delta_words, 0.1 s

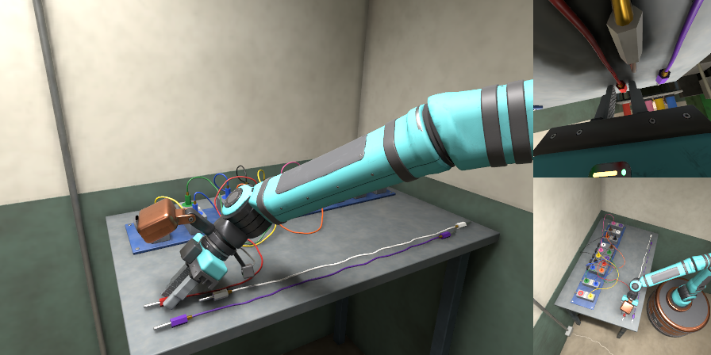R -186 436 568, -68 68 -28, 38 0 -92, 24. Base. Camera 452, 0 32 95, 100 0 0

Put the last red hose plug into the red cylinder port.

R down 1 tipaway 0 close 24 B500500500
